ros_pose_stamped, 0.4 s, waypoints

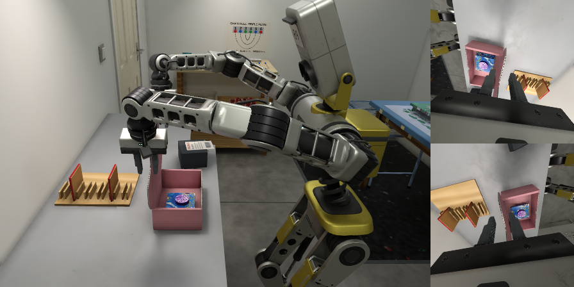R 561 -158 243, 0 24 -97, -100 1 0, 30. L 565 147 243, -1 -24 -97, 100 -1 0, 30. Base. Camera 438 903 698, -6 -89 -45, -100 5 4
right_pose: {position: {x: 0.5615, y: -0.1576, z: 0.2425}, orientation: {x: -0.698, y: 0.706, z: 0.085, w: 0.086}}
right_gripper: {position: 0.0297}
left_pose: {position: {x: 0.5652, y: 0.1473, z: 0.2434}, orientation: {x: 0.707, y: 0.697, z: -0.088, w: 0.085}}
left_gripper: {position: 0.0297}
base: {forward: 0.0000, left: 0.0000, turn_left: 0.000}

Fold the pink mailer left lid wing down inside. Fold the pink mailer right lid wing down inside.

right_pose: {position: {x: 0.5614, y: -0.1457, z: 0.1932}, orientation: {x: -0.699, y: 0.705, z: 0.085, w: 0.087}}
left_pose: {position: {x: 0.5646, y: 0.1352, z: 0.1933}, orientation: {x: 0.707, y: 0.696, z: -0.087, w: 0.086}}
base: {forward: 0.0002, left: 0.0000, turn_left: 0.000}
